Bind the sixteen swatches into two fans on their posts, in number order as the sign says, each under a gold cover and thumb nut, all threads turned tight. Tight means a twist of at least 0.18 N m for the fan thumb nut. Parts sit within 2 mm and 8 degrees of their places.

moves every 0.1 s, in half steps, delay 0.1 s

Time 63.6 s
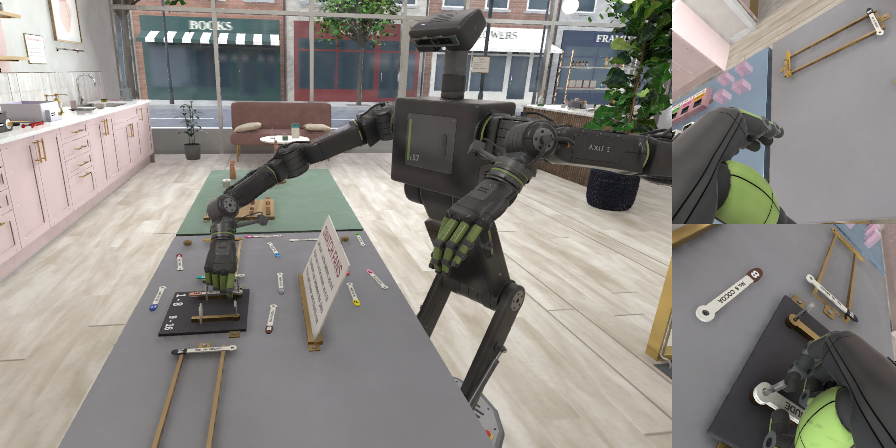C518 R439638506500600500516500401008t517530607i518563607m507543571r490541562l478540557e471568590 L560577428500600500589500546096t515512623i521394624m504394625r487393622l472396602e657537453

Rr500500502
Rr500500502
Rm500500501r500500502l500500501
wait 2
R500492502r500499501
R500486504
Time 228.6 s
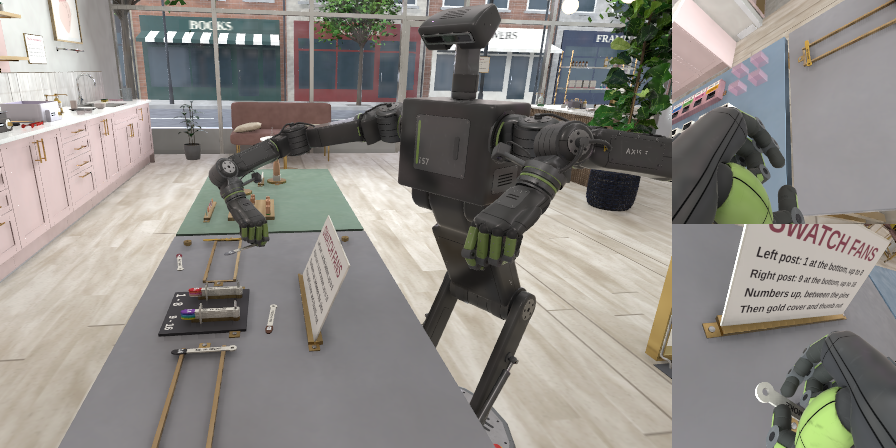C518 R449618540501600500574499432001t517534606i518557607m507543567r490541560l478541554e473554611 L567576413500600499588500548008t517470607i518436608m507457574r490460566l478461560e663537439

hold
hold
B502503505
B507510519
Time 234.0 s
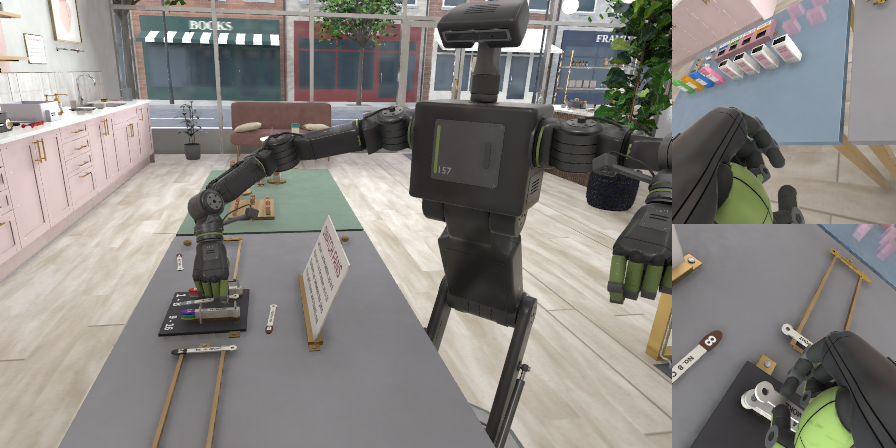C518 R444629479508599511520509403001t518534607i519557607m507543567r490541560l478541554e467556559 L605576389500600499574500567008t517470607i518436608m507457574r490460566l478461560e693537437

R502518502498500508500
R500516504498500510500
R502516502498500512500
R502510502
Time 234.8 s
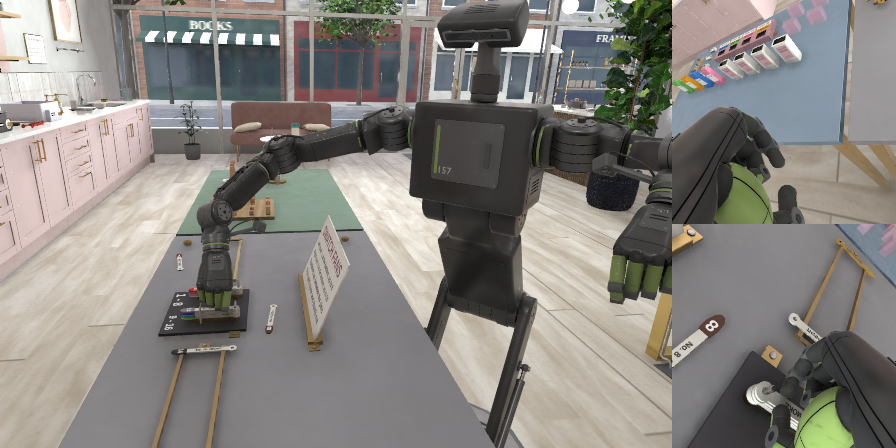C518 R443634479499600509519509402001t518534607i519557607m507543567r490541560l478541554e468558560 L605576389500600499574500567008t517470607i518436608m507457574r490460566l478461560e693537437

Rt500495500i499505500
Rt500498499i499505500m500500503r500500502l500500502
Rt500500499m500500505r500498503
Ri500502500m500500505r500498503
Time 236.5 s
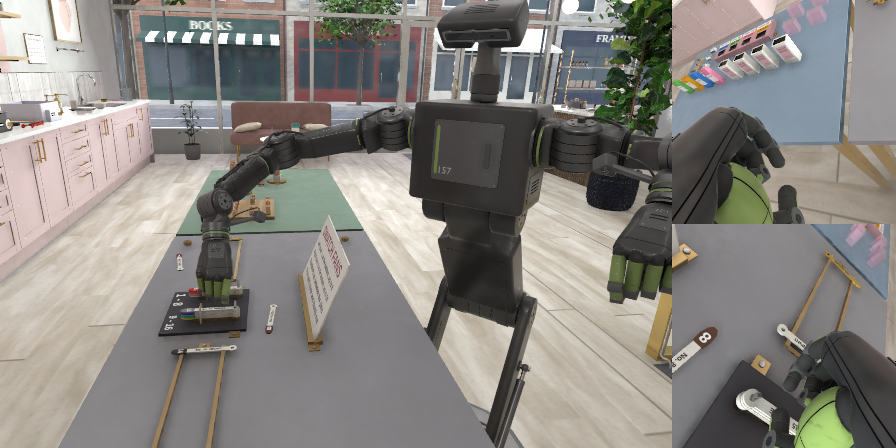C518 R444625478499600506519506402008t518531606i518564608m507543574r490540566l478539559e467554562 L605576389500600499574501567008t517470607i518436608m507457574r490460566l478461560e693537437

R512496440496502500500
R513512424496502500500
R513520414496504500500
R515520422496504500500
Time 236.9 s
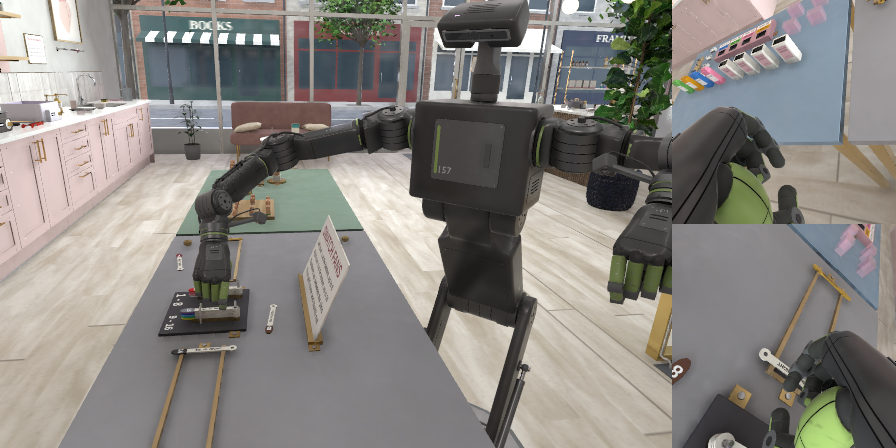C518 R446626463500600503518503402008t518531606i518564608m507543574r490540566l478539559e467557549 L605576389500600499574500567008t517470607i518436608m507457574r490460566l478461560e693537437

R512518436
R508512456496502502500
R505506472
R502502488496502500500
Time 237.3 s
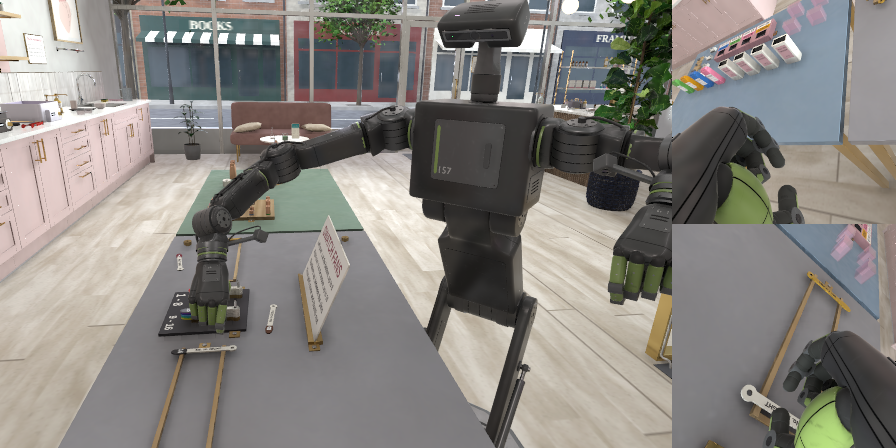C518 R448630451499600501516501401008t518531606i518564608m507543574r490540566l478539559e469560540 L606576389500600499574500567008t517470607i518436608m507457574r490460566l478461560e693537437

hold
hold
hold
R500504502
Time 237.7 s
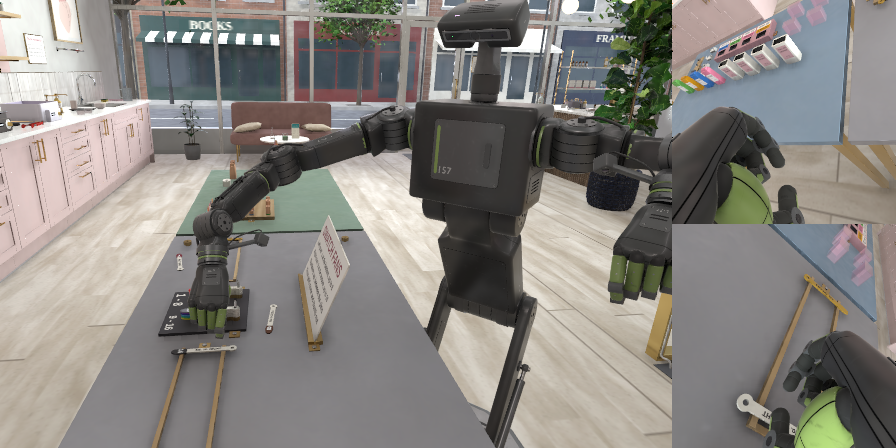C518 R448630449500600500515500401008t518531606i518564608m507543574r490540566l478539559e470561540 L606576389500600499574501567008t517470607i518436608m507457574r490460566l478461560e693537437

R500516502
R500530502
R500538504
R500536504
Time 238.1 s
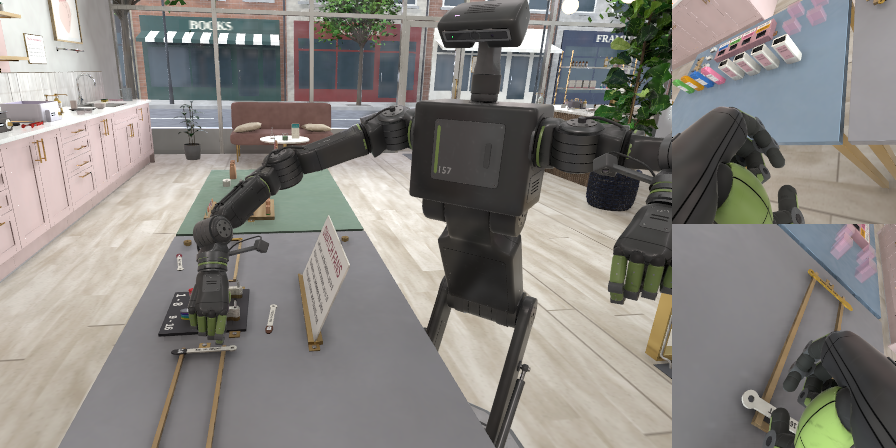C518 R448636449500600499515500401008t518531606i518564608m507543574r490540566l478539559e471564538 L606576389500600499574500567008t517470607i518436608m507457574r490460566l478461560e693537437

R500530502
R502518500e504504488
R502508502
hold
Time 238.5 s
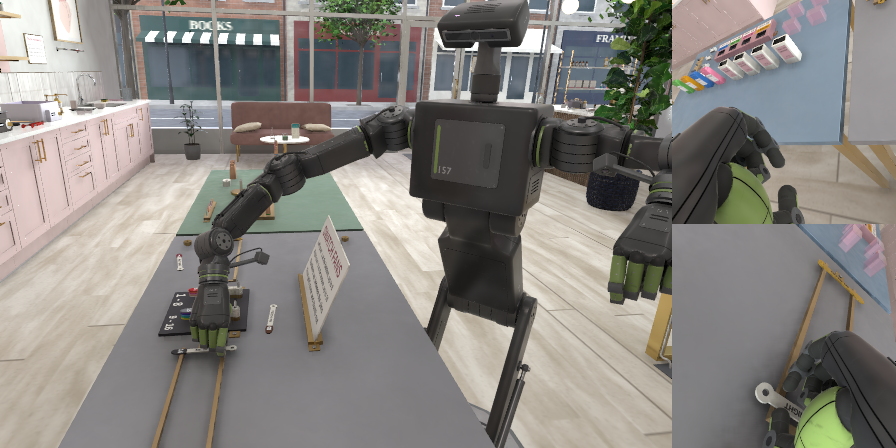C518 R448641449500600499515499401008t518531606i518564608m507543574r490540566l478539559e472566536 L605576389500600499574500567008t517470607i518436608m507457574r490460566l478461560e693537437

R500500504
hold
R500498502
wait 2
Rt499505500i500495500
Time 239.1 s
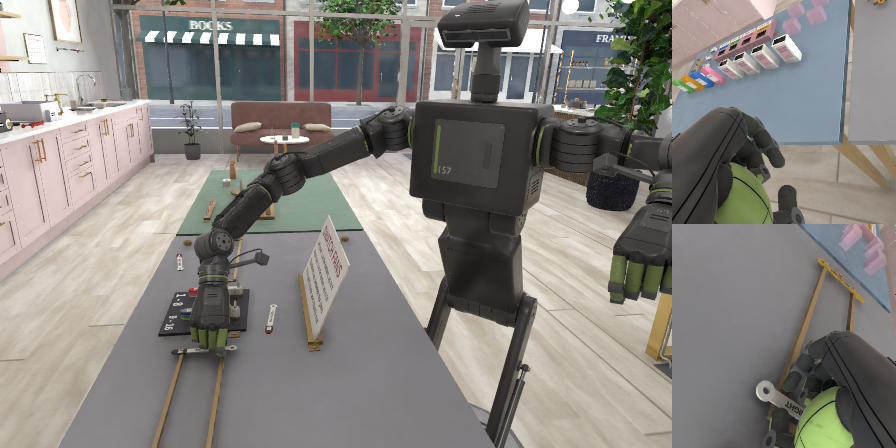C518 R448641449500600499515500401008t518531606i518564608m507543574r490540566l478539559e472566536 L606576389500600499574500567008t517470607i518436608m507457574r490460566l478461560e693537437

hold
Rt500504500i501495500
Ri500495500
Ri500495500
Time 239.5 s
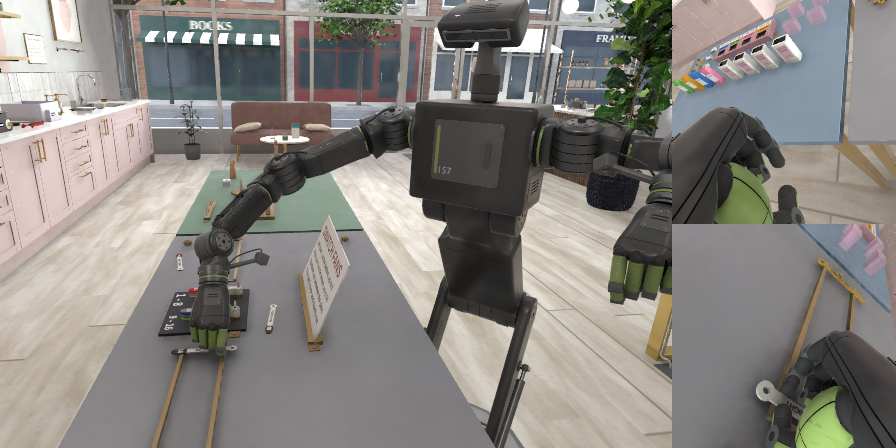C518 R448641449500600499515499401001t517535607i518558608m507543574r490540566l478539559e472566536 L606576389500600499574500567008t517470607i518436608m507457574r490460566l478461560e693537437

Rt500499499i500499499
Rt500501498i500499498m500500497r500500497l501500498
hold
Rt500504499i500497499m500500497r500500497l501500497
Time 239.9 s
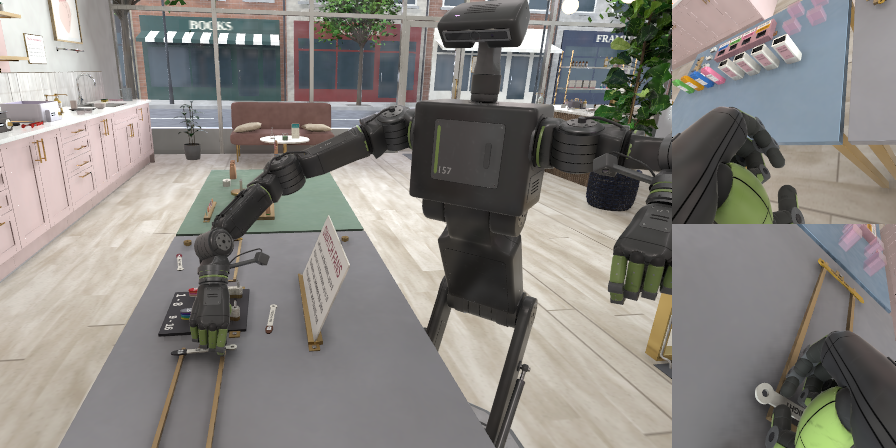C518 R448641449500600499515500401001t517534606i518557607m507543572r490540564l479539558e472566536 L606576389500600499574500567008t517470607i518436608m507457574r490460566l478461560e693537437

Rm500500497r500500497
Rm500500497l500500498
Rm500500497r500501498l500501498
Ri501496498
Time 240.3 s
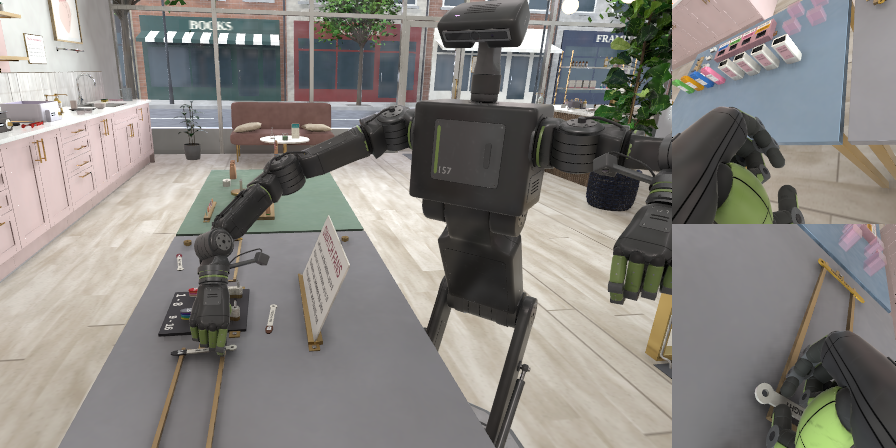C518 R448641449500600499515500401001t517535606i518557608m507543568r490540561l479540555e472566536 L606576389500600499574500567008t517470607i518436608m507457574r490460566l478461560e693537437

hold
R500494502
R500488502
R502480502
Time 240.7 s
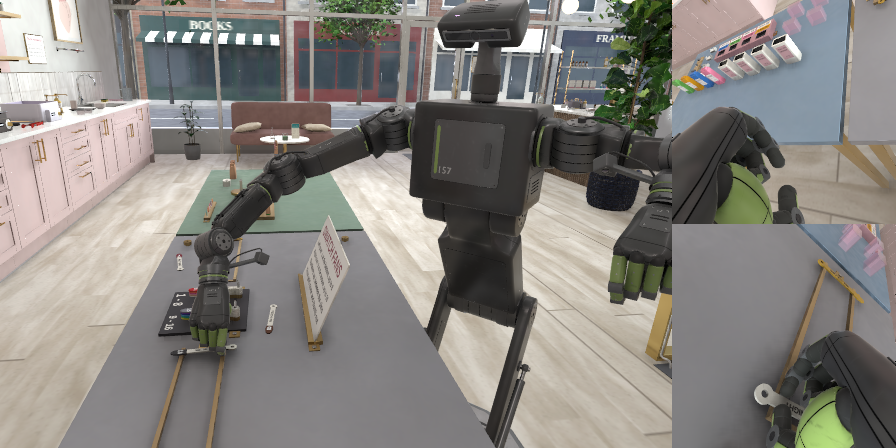C518 R448640449500600499515499401001t517534607i519557608m507543567r491541560l479540554e472566536 L605576389500600499574500567008t517470607i518436608m507457574r490460566l478461560e693537437

R502470506t500502499m500501500r499501499
R500460510
R497452524
R494444542500502500500t501503498i500497499
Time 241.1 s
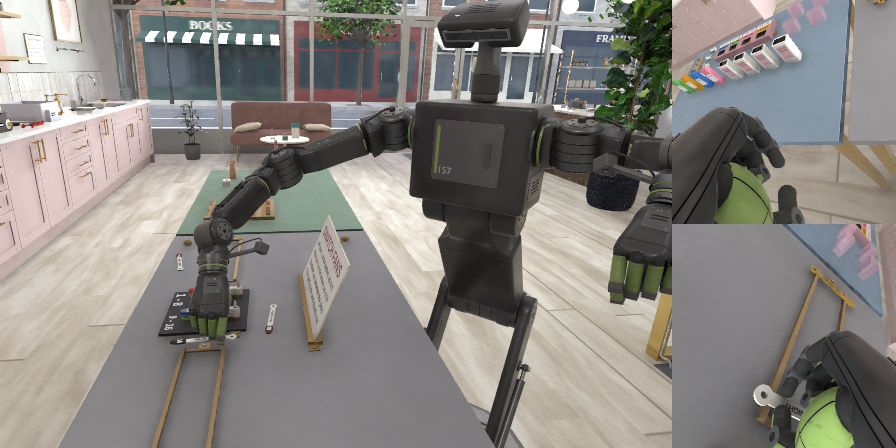C518 R448632452499600499515499401001t517534607i519557608m507544567r490542559l479540554e469561541 L606576389500600499574500567008t517470607i518436608m507457574r490460566l478461560e693537437

R492444562500504498500
R489448578500504494500
R487456586500502492500
R487468586502502492500
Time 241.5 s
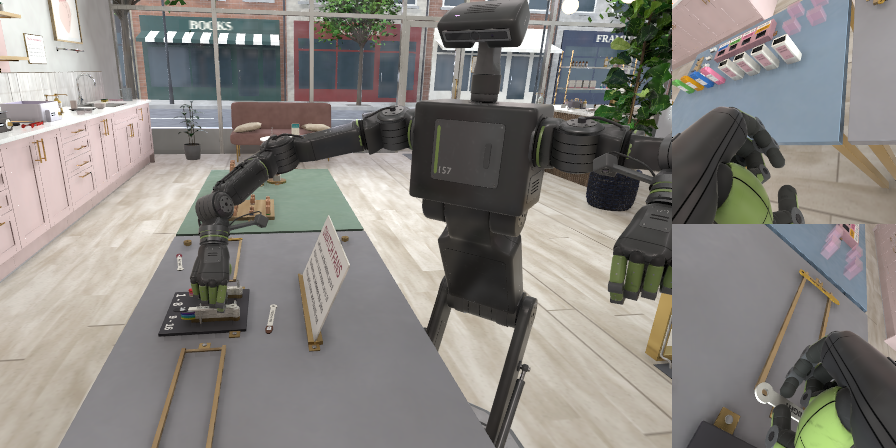C518 R446622467502600500513499401001t518534606i518557608m507544567r490542559l479540554e467555557 L606576389500600499574501567008t517470607i518436608m507457574r490460566l478461560e693537437

R489484574502504490500
R492502556500504490500
R495514534500502492500
R497518516502502492500e500502498
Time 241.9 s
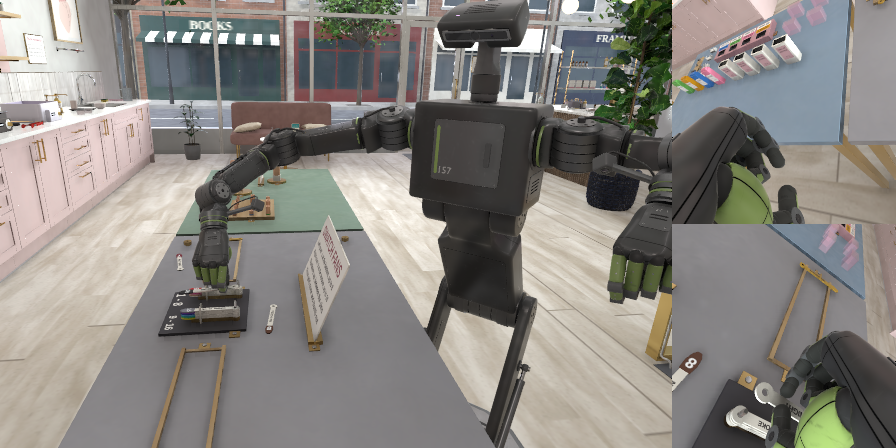C518 R444621479509600500510499401001t518534606i518557608m507544567r490542559l479540554e467554567 L605576389500600499574500567008t517470607i518436608m507457574r490460566l478461560e693537437

R502514504502500494500
hold
hold
hold
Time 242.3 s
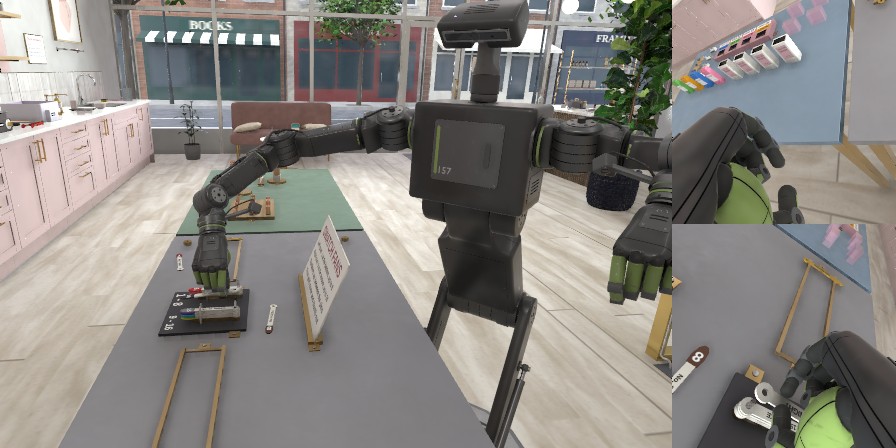C518 R444623479511599501510500401001t518534606i518557608m507544567r490542559l479540554e467554566 L605576389500600499574500567008t517470607i518436608m507457574r490460566l478461560e693537437

R500502502
R500508502500498502500
R500516500498494506500
R500520500498494506500
R500518500500496504500
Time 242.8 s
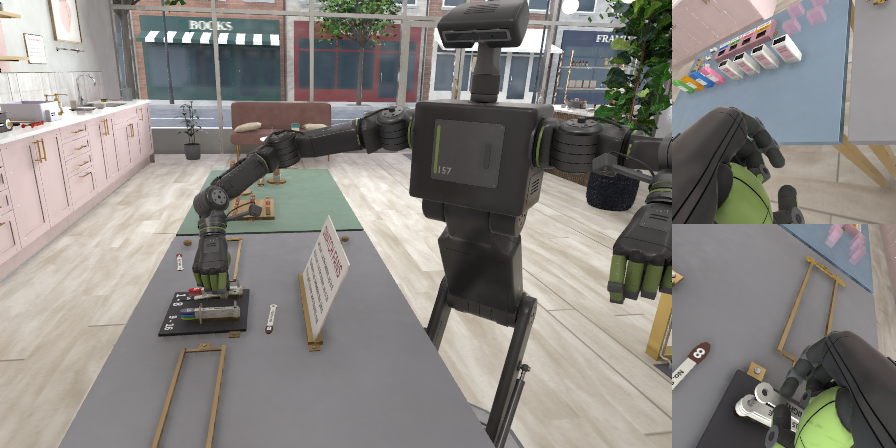C518 R444626479509600501513500401001t518534606i518557608m507544567r490542559l479540554e467556565 L605576389500600499574500567008t517470607i518436608m507457574r490460566l478461560e693537437

R502516502500498504500
R502516502
R502514502498500506500
R502514500498500510500
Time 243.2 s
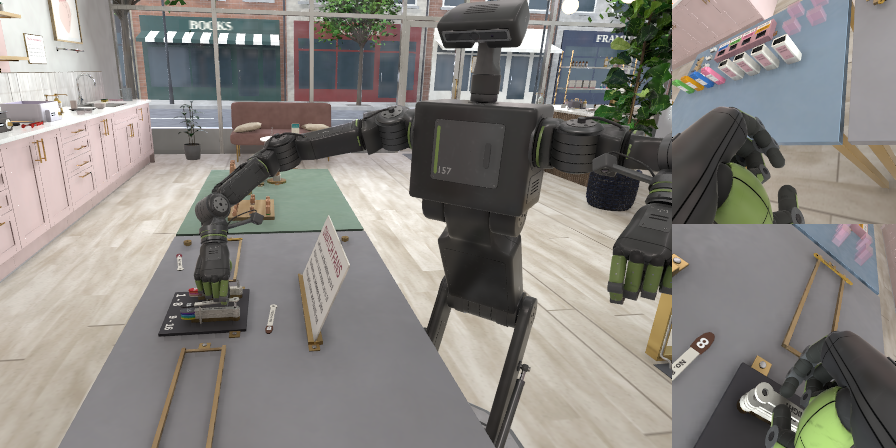C518 R443630479506600501514500401001t518534606i518557608m507544567r490542559l479540554e468557565 L605576389500600499574500567008t517470607i518436608m507457574r490460566l478461560e693537437

R502514502500500510500
R502510502500500508500
R502504502t500502499i501498498
Rt500501500i500499500
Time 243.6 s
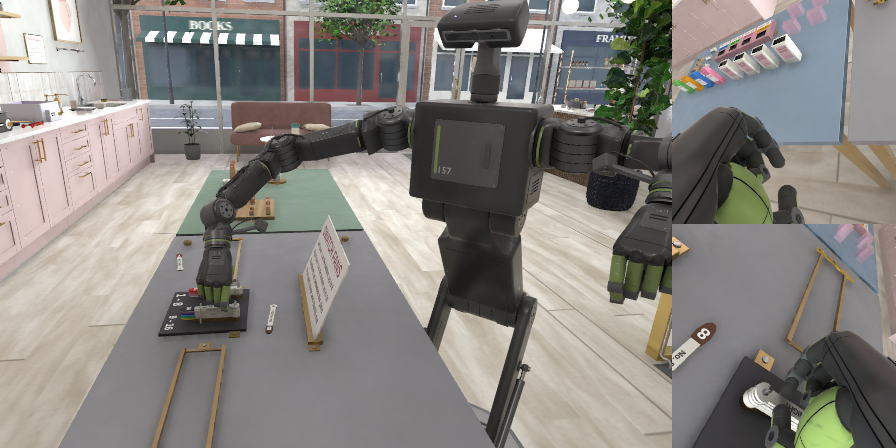C518 R443633479500600500514500401001t518534606i518557608m507544567r490542559l479540554e468558565 L605576389500600499574500567008t517470607i518436608m507457574r490460566l478461560e693537437

Rt500499500i500501500
Rt500496501i499503500
Rt500494501i499506500
Rt500498500i499506500m500500502r500500502l500500502
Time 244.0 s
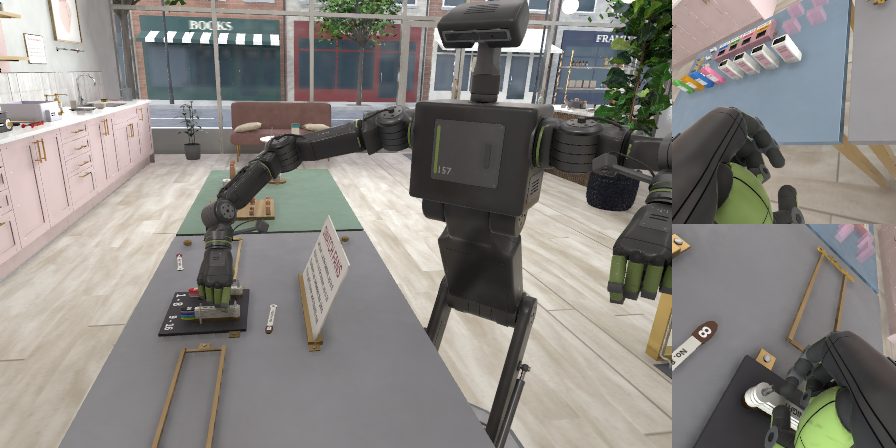C518 R443633479500600500514500401005t518532607i518559608m507544567r490542559l479540554e468558565 L605576389500600499574500567008t517470607i518436608m507457574r490460566l478461560e693537437

Rm500499505l500499504
Rm499499505
Rm499500504r500500502l501499503
hold
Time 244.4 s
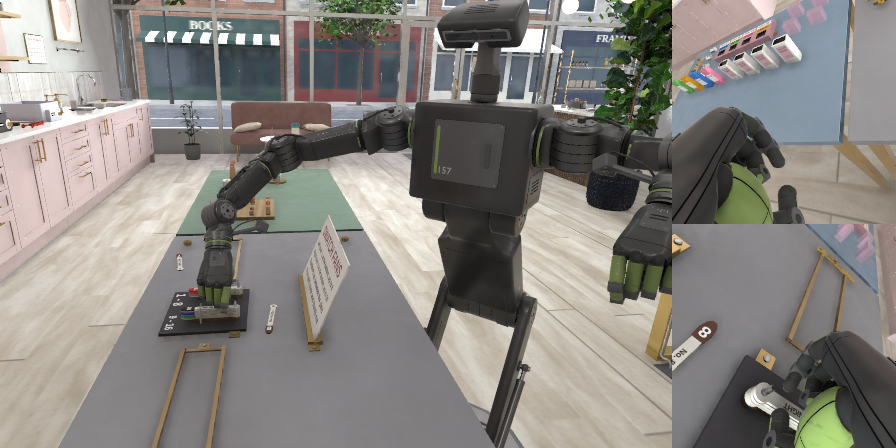C518 R443633479500600500514500401008t518531607i518564608m506543572r490542562l479539558e468558565 L605576389500600499574500567008t517470607i518436608m507457574r490460566l478461560e693537437

Rm500500502r500500502
Rr500500502l500500501
hold
Rr500499501
R500490502r500499501
R500482502
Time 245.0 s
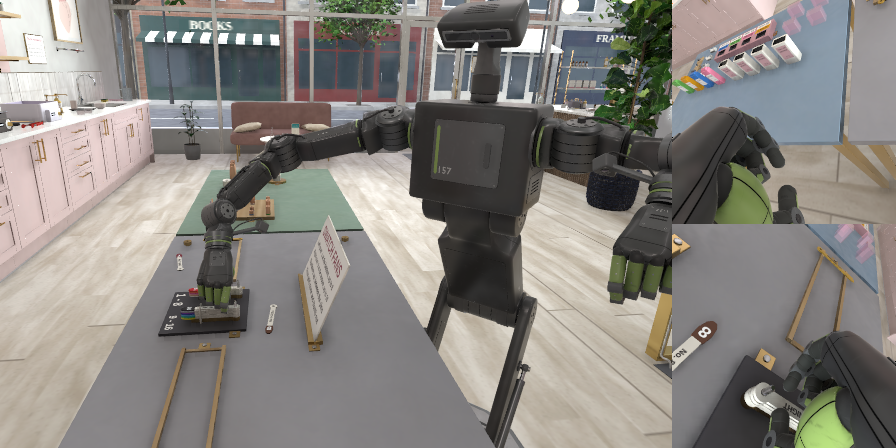C518 R443633479500600500514500401008t518531607i517564608m506543574r490541565l479539560e468557565 L605576389500600499574500567008t517470607i518436608m507457574r490460566l478461560e693537437

R500468502
R500458506500502500500r500500501
R489456520500510500500
R477462537500518500500
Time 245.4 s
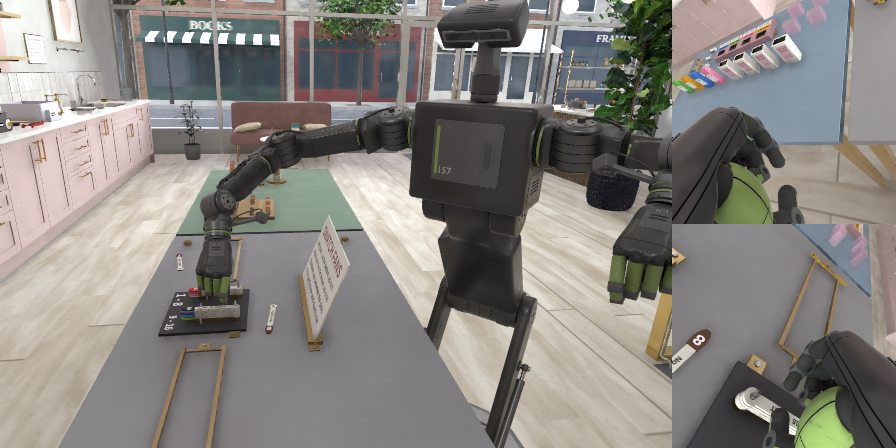C518 R442625481500600500511500401008t518531607i517564608m506543574r490540566l479539560e468554569 L605576389500600499574500567008t517470607i518436608m507457574r490460566l478461560e693537437

R462480557500526500500
R451494570498534500500
R447504580498540500500
R443506584500542500500
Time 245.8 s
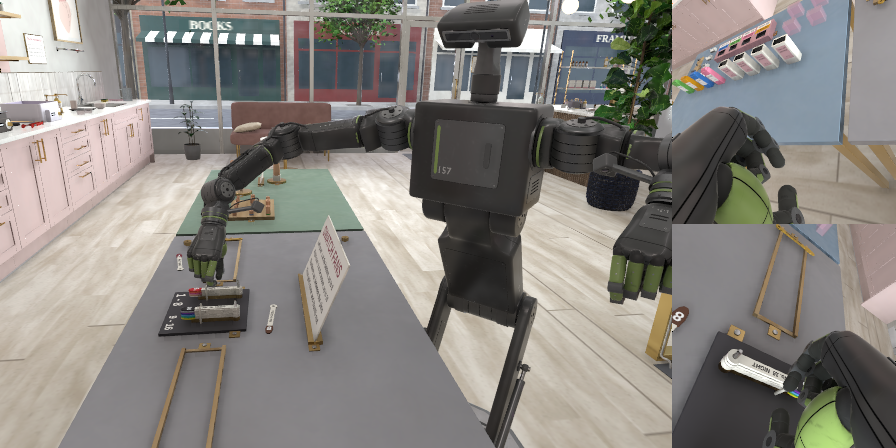C518 R433623495500600499487499401008t518531607i517564608m506543574r490540566l479539560e470550580 L605576389500600499574501567008t517470607i518436608m507457574r490460566l478461560e693537437

R441506588500544500500
R441504586500544500500
R441502586500542500500
R443500586500542500500
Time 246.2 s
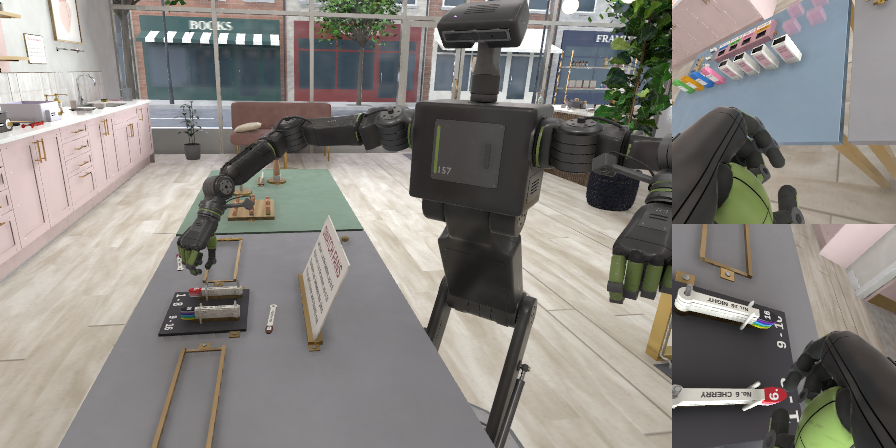C518 R420624513500600499456499410008t518531607i517564608m506543574r490540566l479539560e473546588 L605576389500600499574500567008t517470607i518436608m507457574r490460566l478461560e693537437

R441500586500544500500
R443504586500544500500
R443510586500542500500
R443514584500542500500
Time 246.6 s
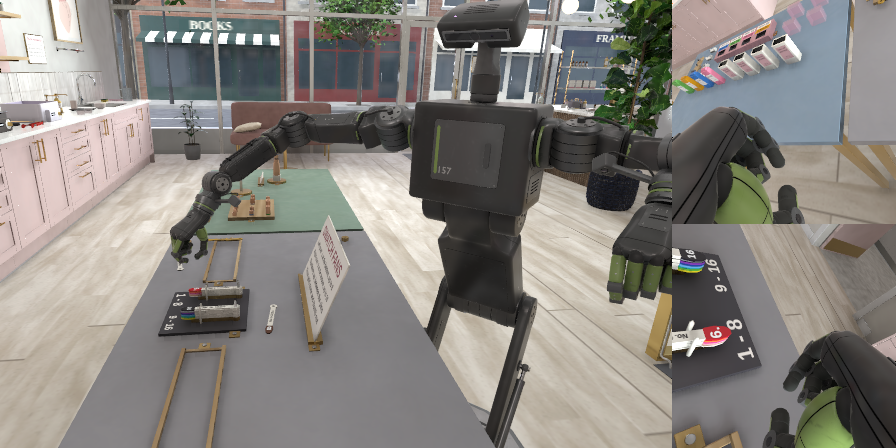C518 R407626531500600499430499429008t518531607i517564608m506543574r490540566l479539560e475544592 L605576389500600499574500567008t517470607i518436608m507457574r490460566l478461560e693537437

R441520584502544500500
R445522580502542500500
R451520572500538502500e491504486
R458516562500532502500e493508484
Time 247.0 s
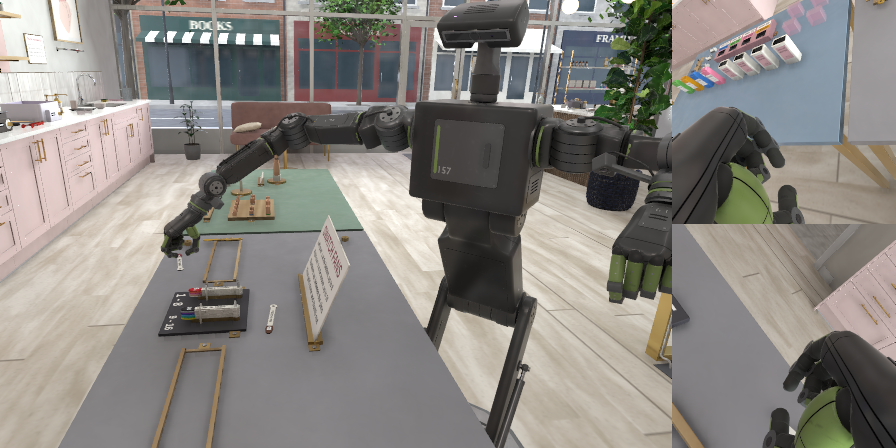C518 R395631549500600499411500454008t518531607i517564608m506543574r490540566l479539560e474545591 L605576389500600499574501567008t517470607i518436608m507457574r490460566l478461560e693537437

R468508545500522502500
R483510531502514500500
R491500514500508500500
hold
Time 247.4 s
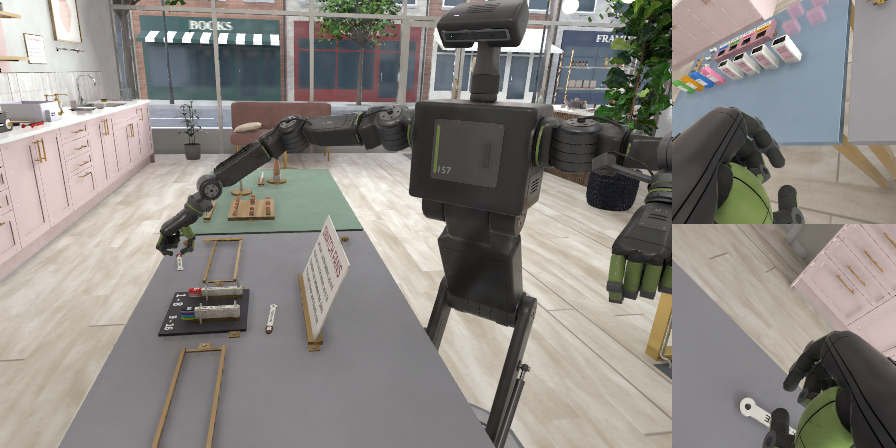C518 R390633556500600499406500465008t518531607i517564608m506543574r490540566l479539560e473547589 L605576389500600499574500567008t517470607i518436608m507457574r490460566l478461560e693537437

hold
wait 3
R502498498
hold
hold
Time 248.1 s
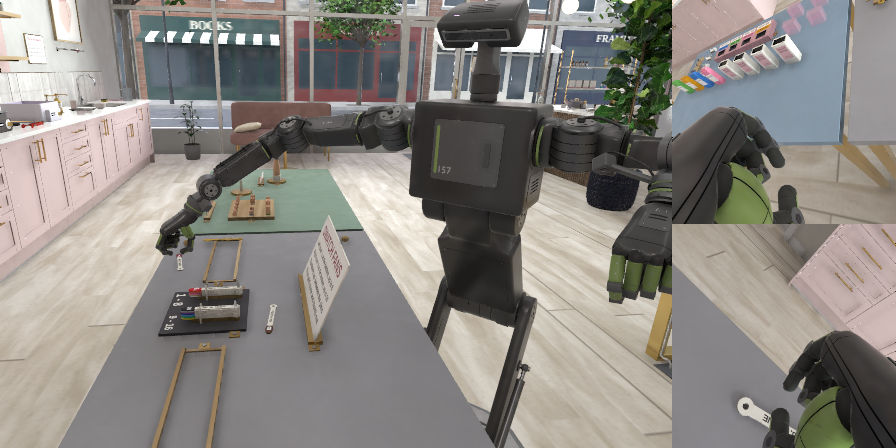C518 R390633555500600499406500465008t518531607i517564608m506543574r490540566l479539560e473547588 L605576389500600499574500567008t517470607i518436608m507457574r490460566l478461560e693537437

hold
R504504502
R506516504
R508530504502500500500
R506538504
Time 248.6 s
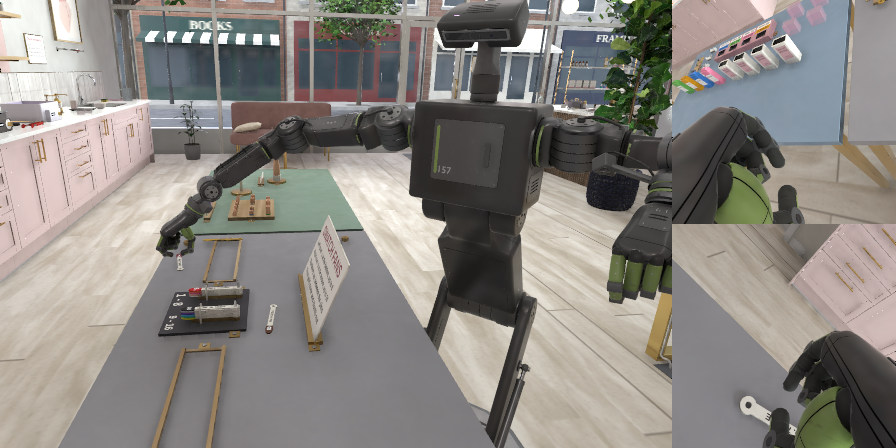C518 R390635556500600499406500465008t518531607i517564608m506543574r490540566l479539560e473549587 L605576389500600499574500567008t517470607i518436608m507457574r490460566l478461560e693537437

R506534504
R504528504
R502516502
R502508500
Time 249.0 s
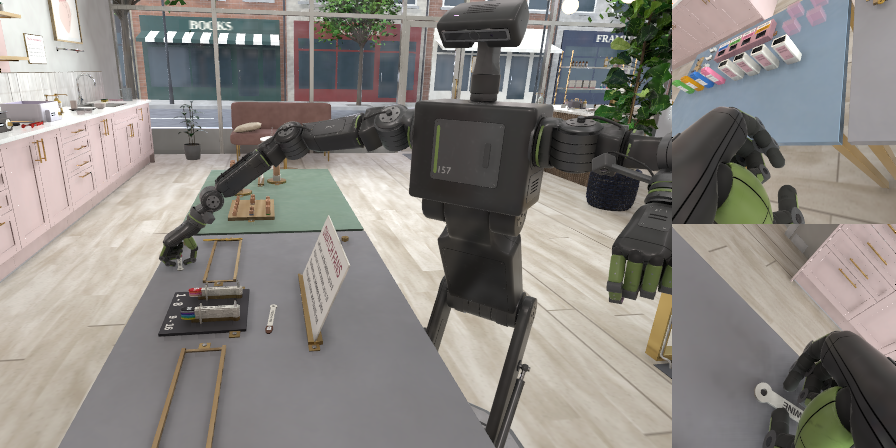C518 R391643556500600500406500465008t518531607i517564608m506543574r490540566l479539560e473553585 L605576389500600499574500567008t517470607i518436608m507457574r490460566l478461560e693537437

Ri500499500
hold
Rt500505500i501495500
hold
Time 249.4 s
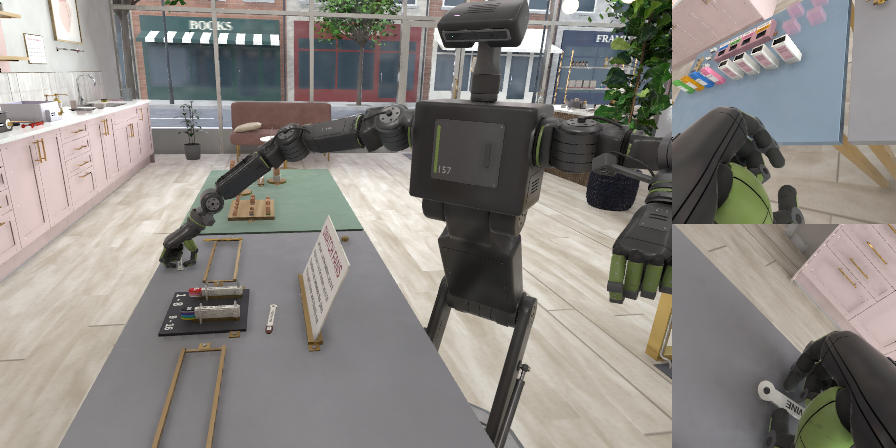C518 R391643556500600500406500465006t518532607i518562608m506543574r490540566l479539560e473553585 L605576389500600499574500567008t517470607i518436608m507457574r490460566l478461560e693537437

Ri501495500
Ri500495500
hold
Rt500498499i500499499
Rt500501498i500498498m500500497r500500497l500500498
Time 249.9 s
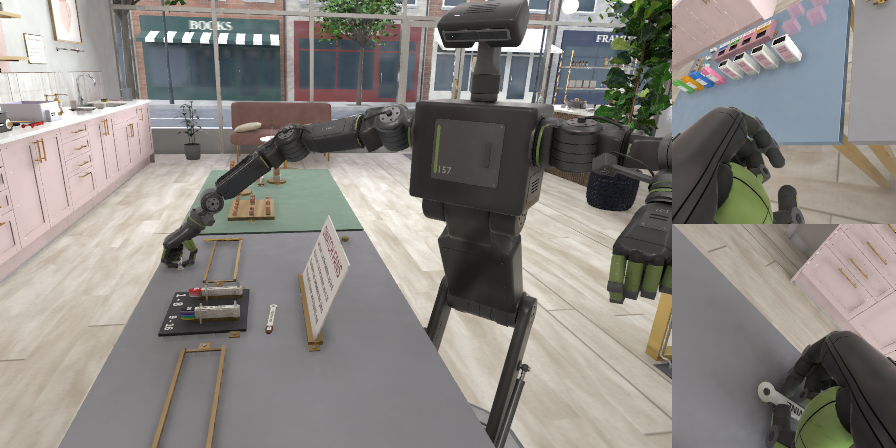C518 R391643556500600500406500465001t518534607i518557608m506543574r490540566l479539560e473553585 L605576389500600499574500567008t517470607i518436608m507457574r490460566l478461560e693537437

Rl501500497
Rt500503499i500498500m500500497r500500497
Rm500500497r500500497l501501497
Rm500500497r500500497
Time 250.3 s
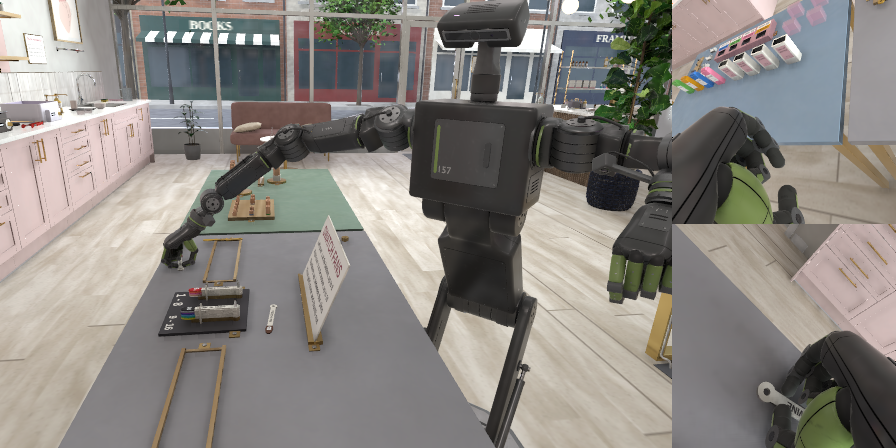C518 R391643556500600500406500465001t518534606i518557607m506543570r490540562l479539556e473553585 L605576389500600499574500567008t517470607i518436608m507457574r490460566l478461560e693537437

Ri500497499m500500497l500501498
R502496502r500501498l500501498
R502492502
R500482500
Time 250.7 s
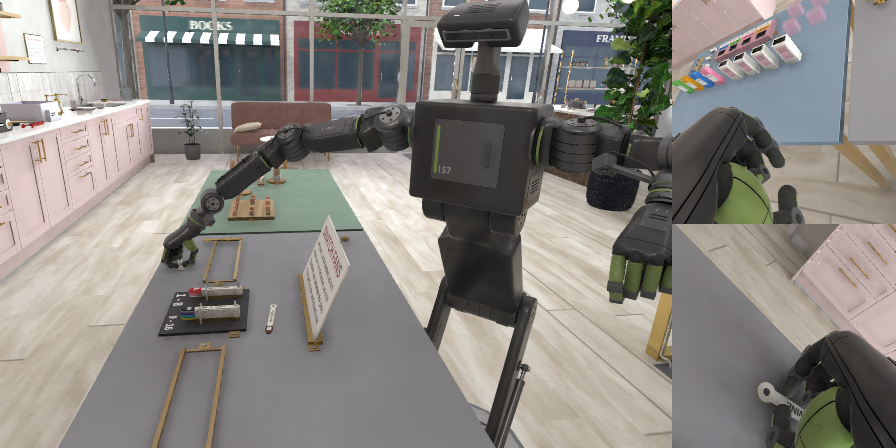C518 R391643556500600500406500465001t518534606i518557608m506543567r490541559l479541554e473553585 L605576389500600499574500567008t517470607i518436608m507457574r490460566l478461560e693537437

R502472498
R508458494500496500500m500501500
R514446489500490500500
R527438475500478500500
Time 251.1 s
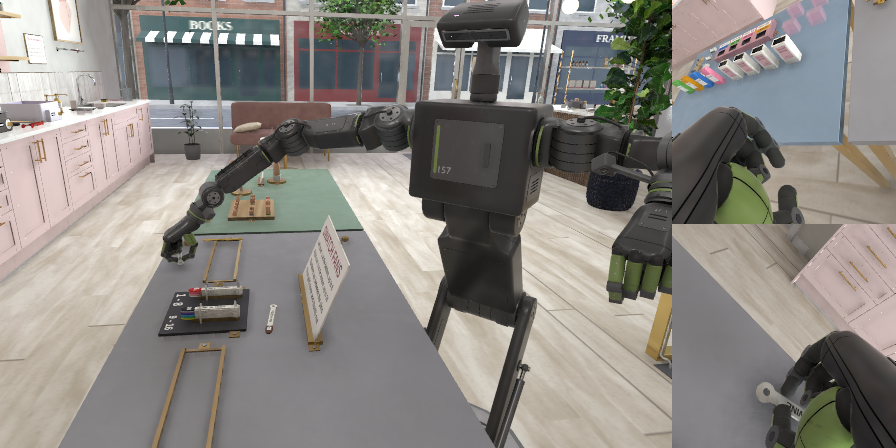C518 R392635555500600500407500462001t518534606i518557608m506544567r490541559l479541554e474547589 L605576389500600499574500567008t517470607i518436608m507457574r490460566l478461560e693537437

R539434461500466500500
R552436450500456500500
R562440438500450500500
R569452432500448500500
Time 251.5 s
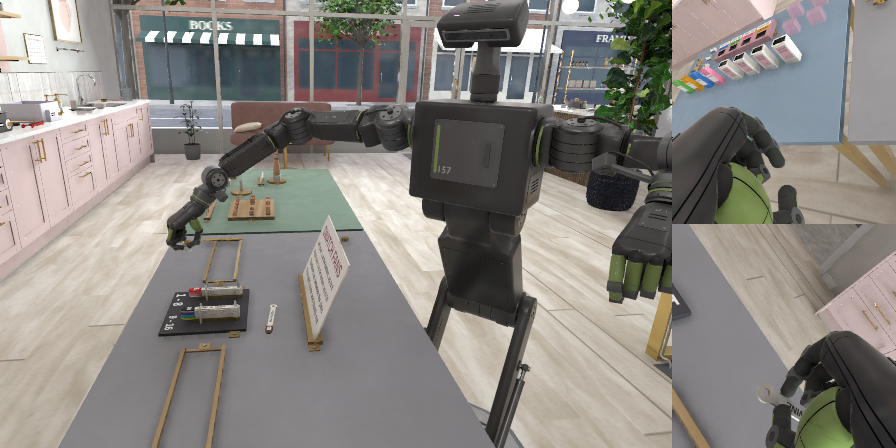C518 R402622545500600501423500436001t518534606i518557608m506544567r490541559l479541554e477540596 L605576389500600499574500567008t517470607i518436608m507457574r490460566l478461560e693537437

R571466431500448500500
R575482427500446500500
R575492423498446498500
R577498421498446494500
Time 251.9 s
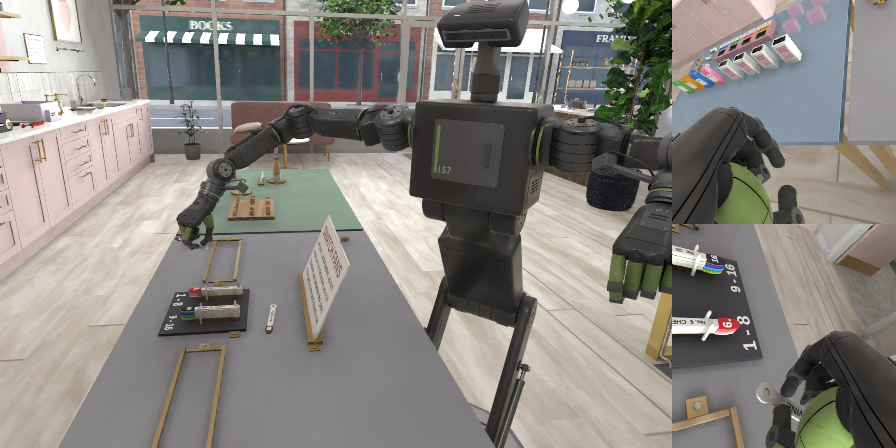C518 R418618529499600501454500411001t518534606i518557608m506544567r490541559l479541554e477539597 L605576389500600499574500567008t517470607i518436608m507457574r490460566l478461560e693537437

R575500423498446492500
R573502425498446492500
R569506430498448492500
R556512442498454492500e479518459
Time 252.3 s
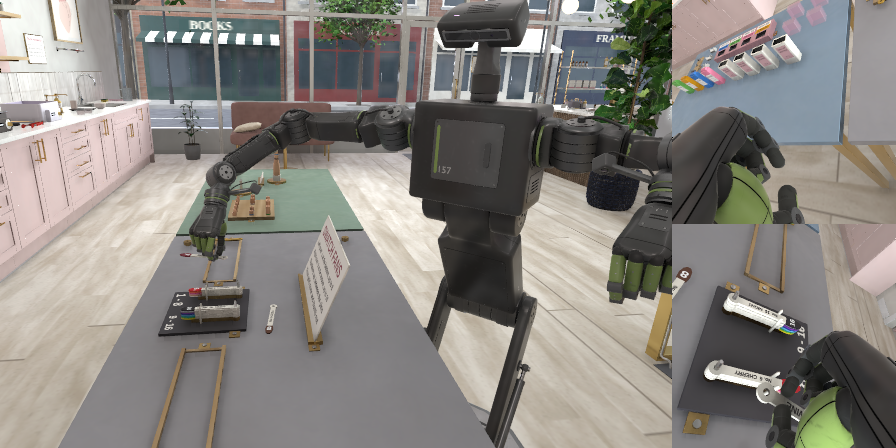C518 R433619513505600500492501400001t518534606i518557608m506544567r490541559l479541554e474543591 L605576389500600499574500567008t517470607i518436608m507457574r490460566l478461560e693537437

R542518458498462492500e480516455
R525518475500472492500e483520459
R512520490502482492500
R506512498500490494500
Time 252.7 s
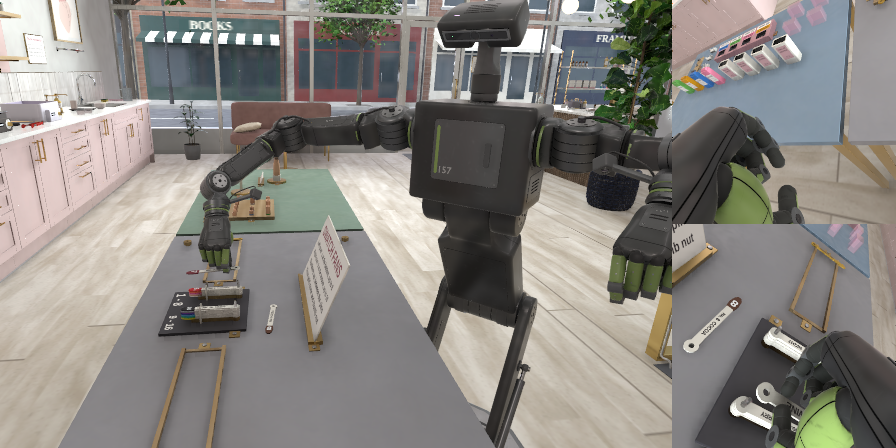C518 R439623506511599502514501401001t518534606i518557608m506544567r490541559l479541554e471547583 L605576389500600499574501567008t517470607i518436608m507457574r490460566l478461560e693536437

hold
hold
hold
hold
hold
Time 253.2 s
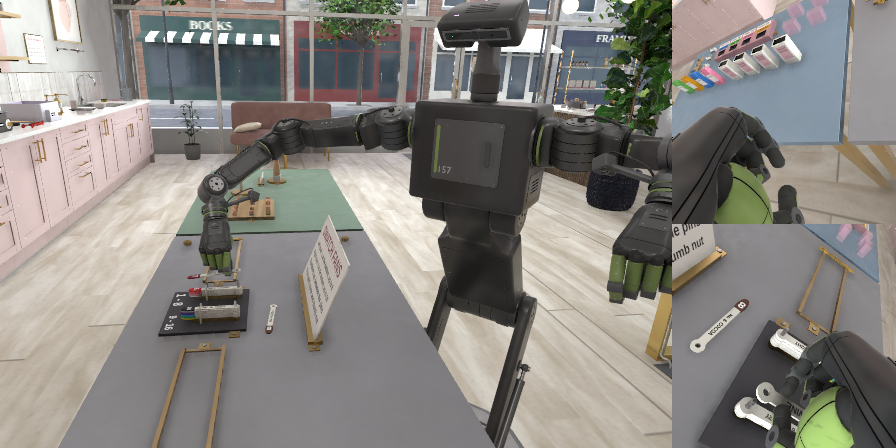C518 R440624506512599502516500401001t518534606i518557608m506544567r490541559l479541554e471548582 L605576389500600499574500567008t517470607i518436608m507457574r490460566l478461560e693536437

hold
hold
R500498502
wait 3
R502502502
R504508502
R504514502
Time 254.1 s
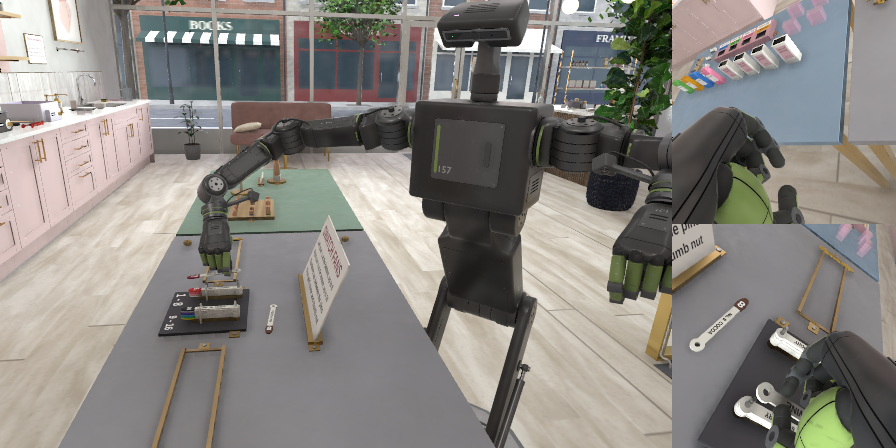C518 R439624506512599502516500401001t518534606i518557608m506544567r490541559l479541554e471548582 L605576389500600499574500567008t517470607i518436608m507457574r490460566l478461560e693536437

R502520502
R502520500
R502518500500500502500
R502516500500500506500
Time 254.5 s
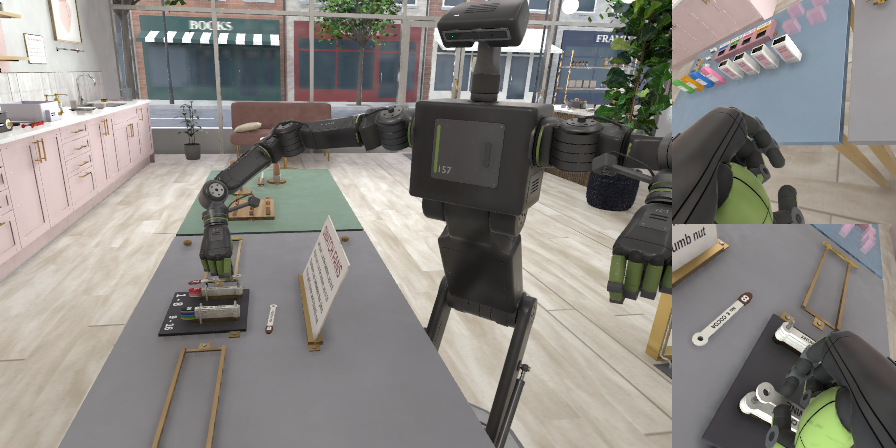C518 R440629506512599502516500401001t518534606i518557608m506544567r490541559l479541554e470550581 L605576389500600499574500567008t517470607i518436608m507457574r490460566l478461560e693536437

R502514502498500510500
R504514502497500514500
R504514502497500516500
R502510500498500512500
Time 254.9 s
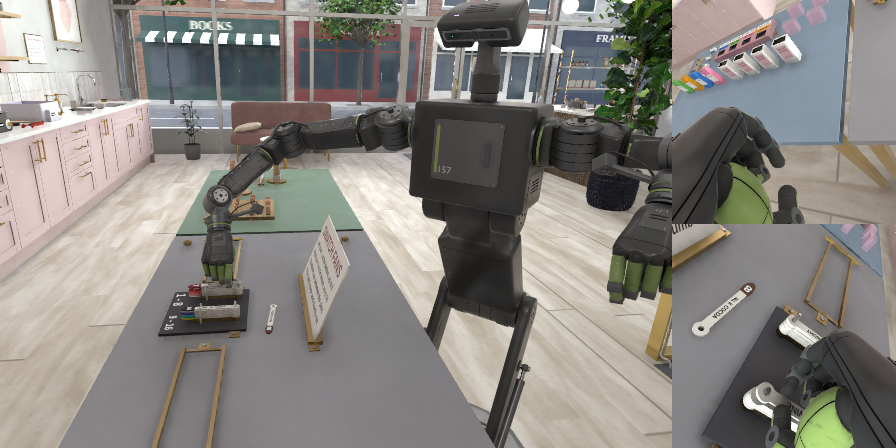C518 R440633507504600501516501401001t518534606i518557608m506544567r490541559l479541554e471550582 L605576389500600499574500567008t517470607i518436608m507457574r490460566l478461560e693536437

R500504502t500502500
R502500502t500501500i500499500
Rt500499500i500501500
R502498500t500497500i500504500
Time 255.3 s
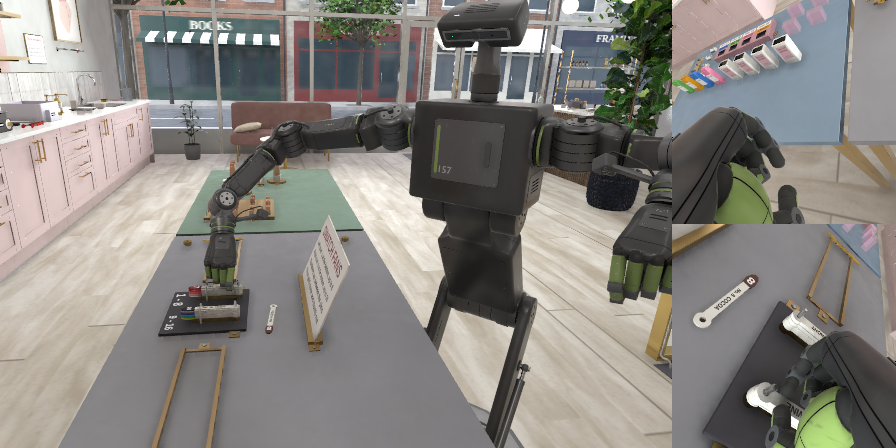C518 R440634506500600500516500401001t518534607i518557608m506544567r490541559l479541554e471550583 L605576389500600499574500567008t517470607i518436608m507457574r490460566l478461560e693536437

Rt500495500i499506500
Rt500497500m500500503r500500502l500500502
Rt500499500m500499505r500500503l500500503
Rm500499505r500500504
